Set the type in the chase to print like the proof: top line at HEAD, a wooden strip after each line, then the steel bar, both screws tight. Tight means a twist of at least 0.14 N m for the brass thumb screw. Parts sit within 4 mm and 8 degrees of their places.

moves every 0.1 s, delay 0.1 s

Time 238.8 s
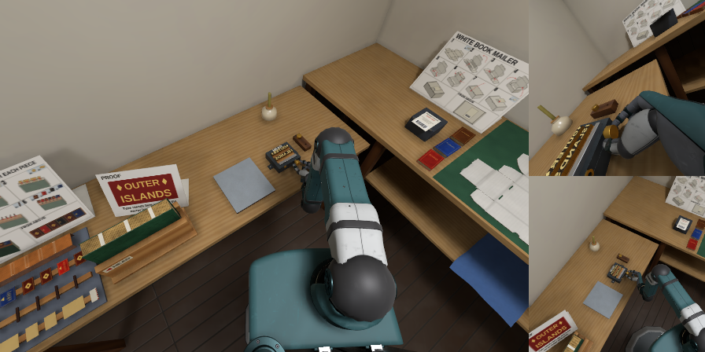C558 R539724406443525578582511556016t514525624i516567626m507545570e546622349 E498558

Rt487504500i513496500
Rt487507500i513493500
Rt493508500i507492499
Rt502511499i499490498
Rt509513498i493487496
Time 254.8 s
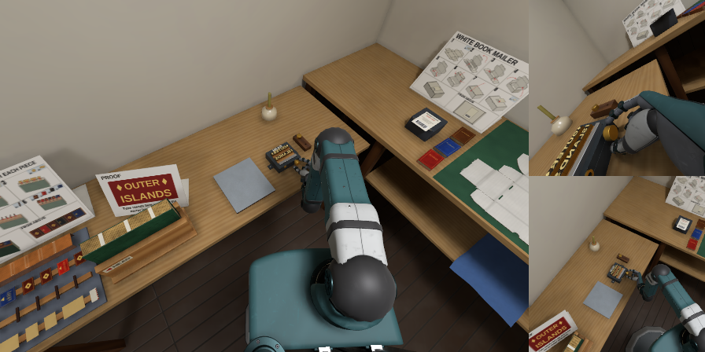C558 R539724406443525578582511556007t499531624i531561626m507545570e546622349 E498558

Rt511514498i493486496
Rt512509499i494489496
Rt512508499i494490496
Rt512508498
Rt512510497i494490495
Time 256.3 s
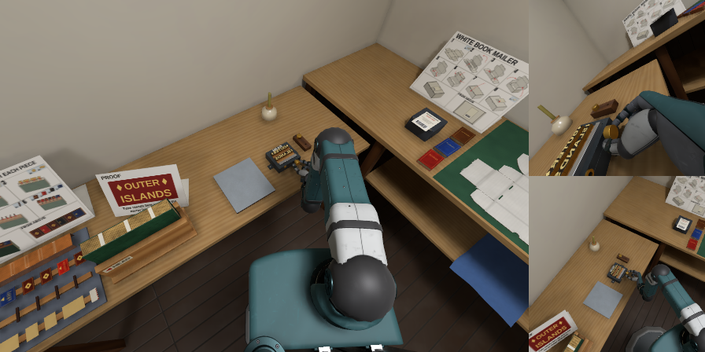C558 R539724406443525578582511556017t513524624i517567626m507545570e546622349 E498558

Rt485506500i513494500
Rt488507500i511493500
Rt497509499i504492499
Rt506512499i496489497
Rt511514498i493486496
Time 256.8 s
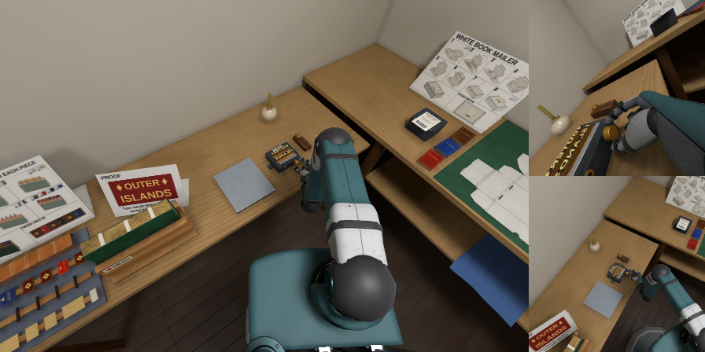C558 R539724406443525578582511556004t500533624i530559625m507545570e546622349 E498558

Rt512509500i493489497
Rt512508499
Ri494490496
Rt512510497i494490495
Rt513511497i494489495
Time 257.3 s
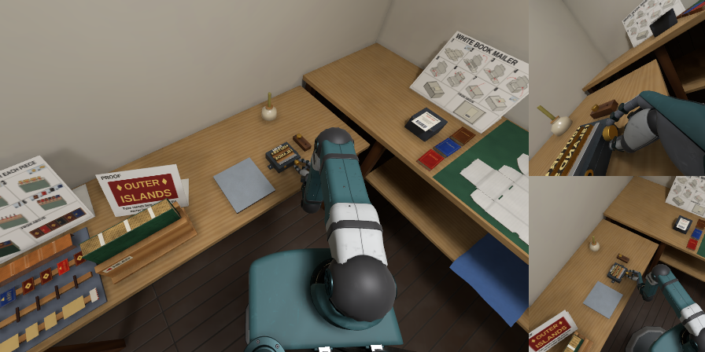C558 R539724406443525578582511556005t503532625i527559626m507545570e546622349 E498558

Rt513512496i494489495
Rt511512496i494488495
Rt511513496i495487495
Ri497486495
Rt503498500i497500500
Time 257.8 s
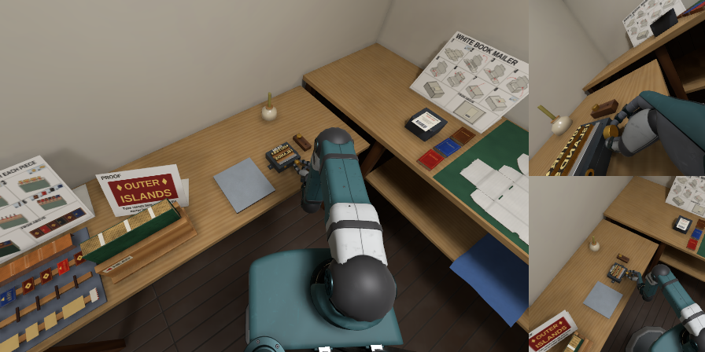C558 R539724406443525578582511556009t512530624i517564626m507545570e546622349 E498558

Rt502496500i499502500
Rt501495500i499503499
Rt498497500i503502499
Rt491499500i508500500
Rt487504500i513496500
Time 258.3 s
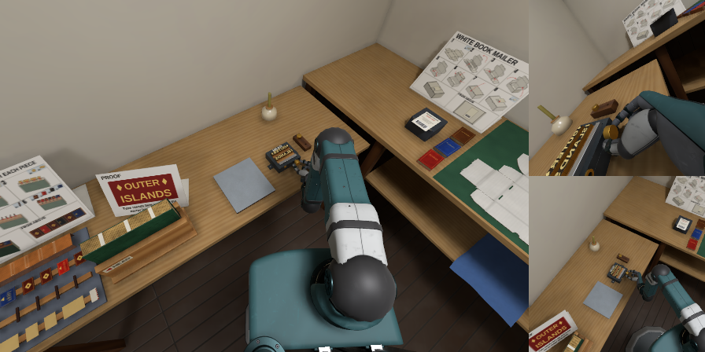C558 R539724406443525578582511556016t513525624i517567625m507545570e546622349 E498558

Rt487507500i513493500
Rt493508500i507492500
Rt502510499i499490498
Rt509513498i493487496
Rt511513498i492487495
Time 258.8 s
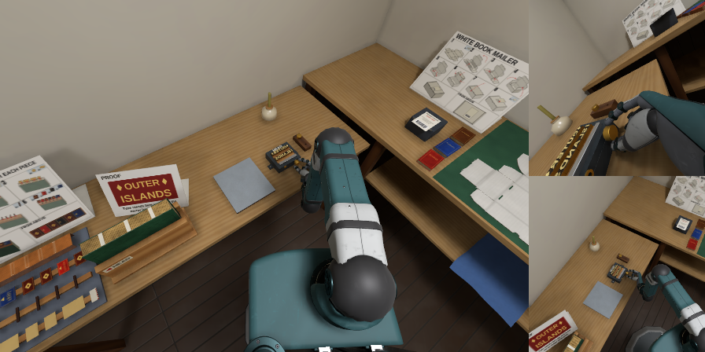C558 R539724406443525578582511556002t500534624i530558625m507545570e546622349 E498558

Rt512509500i494490497
R500500500t512509499i494490496
Rt513509498i494490496
Rt513510497i494489495
Rt513510496i494489495
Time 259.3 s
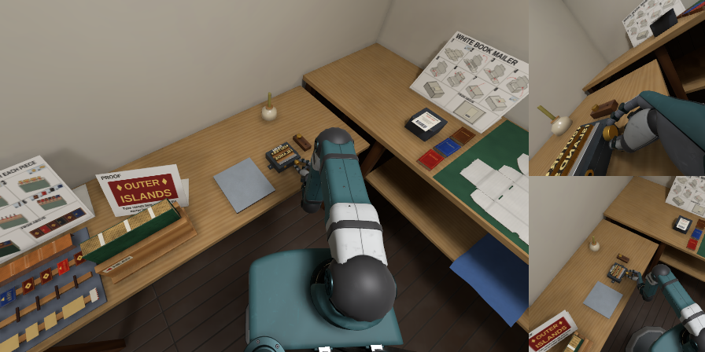C558 R539724406443525578582511556005t505532625i526560626m507545570e546622349 E498558

Rt512512496i494488495
Rt511512496i495487495
Rt510513496i496486495
Ri498486495
Rt502497500i497501499
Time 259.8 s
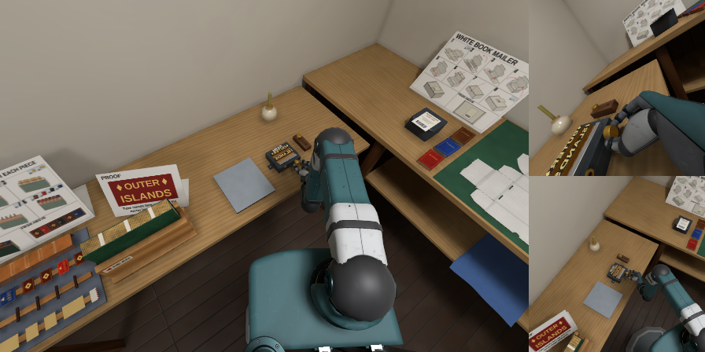C558 R539724406443525578582511556010t513530624i517564626m507545570e546622349 E498558

Rt501494500i499504499
Rt499495500i501503500
Rt494498500i506501500
Rt488503500i511497500
Rt486507500i513494500
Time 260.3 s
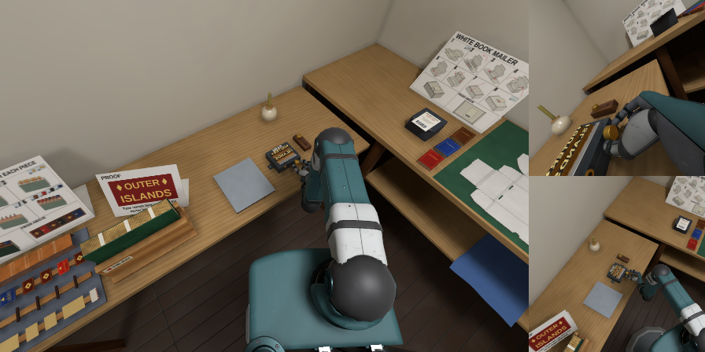C558 R539724406443525578582511556017t510524624i519567626m507545570e546622349 E498558

Rt490508500i509493500
Rt499509500i502492499
Rt507512499i495488497
Rt511513498i493486496
Rt512509499i494489497
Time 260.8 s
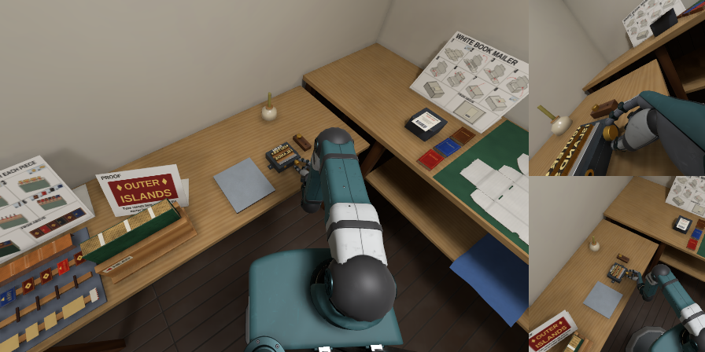C558 R539724406443525578582511556002t501534624i528558625m507545570e546622349 E498558

Rt512508499
Rt512509499i494490496
Rt513510497i494489495
Rt513511497i494489495
Rt513512496i494488495
